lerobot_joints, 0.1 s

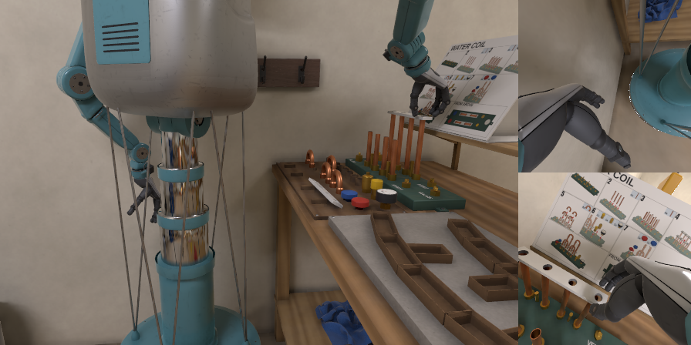R joints 12 90 -43 104 27 -39 112, 419 -549 991, 26 14 -95, 61 -79 5, 38, tips 15 21 124, 22 73 125, 4 73 125. L joints -26 15 -15 74 5 -37 17, 71 255 622, -52 0 -85, -85 0 52, 96, tips 15 12 123, 21 -106 124, 4 -106 125. Torso joints 438. Base. Camera -720 -690 1078, 83 50 -25, 52 -85 0
{"right_j1.pos": 11.7, "right_j2.pos": 89.6, "right_j3.pos": -42.6, "right_j4.pos": 103.5, "right_j5.pos": 26.9, "right_j6.pos": -39.2, "right_j7.pos": 111.6, "right_grip.pos": 39, "right_thumb_x.pos": 15.3, "right_thumb_y.pos": 20.6, "right_thumb_z.pos": 123.9, "right_index_x.pos": 21.5, "right_index_y.pos": 73.4, "right_index_z.pos": 125.0, "right_middle_x.pos": 4.4, "right_middle_y.pos": 73.2, "right_middle_z.pos": 125.1, "left_j1.pos": -26.0, "left_j2.pos": 14.6, "left_j3.pos": -15.2, "left_j4.pos": 73.9, "left_j5.pos": 5.0, "left_j6.pos": -37.2, "left_j7.pos": 16.7, "left_grip.pos": 100, "left_thumb_x.pos": 15.1, "left_thumb_y.pos": 12.0, "left_thumb_z.pos": 123.1, "left_index_x.pos": 21.2, "left_index_y.pos": -105.7, "left_index_z.pos": 124.2, "left_middle_x.pos": 4.1, "left_middle_y.pos": -106.2, "left_middle_z.pos": 125.3, "t1.pos": 437.9, "forward.pos": 0.0, "left.pos": 0.0, "turn_left.pos": 0.0}

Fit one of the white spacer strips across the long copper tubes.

{"right_j1.pos": 11.3, "right_j2.pos": 88.0, "right_j3.pos": -42.9, "right_j4.pos": 102.2, "right_j5.pos": 25.1, "right_j6.pos": -38.8, "right_j7.pos": 112.2, "right_grip.pos": 31, "right_thumb_x.pos": 15.3, "right_thumb_y.pos": 24.4, "right_thumb_z.pos": 123.9, "right_index_x.pos": 21.5, "right_index_y.pos": 69.7, "right_index_z.pos": 125.0, "right_middle_x.pos": 4.4, "right_middle_y.pos": 68.6, "right_middle_z.pos": 125.1, "left_j1.pos": -26.0, "left_j2.pos": 14.6, "left_j3.pos": -15.2, "left_j4.pos": 73.9, "left_j5.pos": 5.0, "left_j6.pos": -37.2, "left_j7.pos": 16.7, "left_grip.pos": 100, "left_thumb_x.pos": 15.1, "left_thumb_y.pos": 12.0, "left_thumb_z.pos": 123.1, "left_index_x.pos": 21.2, "left_index_y.pos": -105.7, "left_index_z.pos": 124.2, "left_middle_x.pos": 4.1, "left_middle_y.pos": -106.2, "left_middle_z.pos": 125.3, "t1.pos": 437.9, "forward.pos": -0.1, "left.pos": 0.0, "turn_left.pos": 0.0}
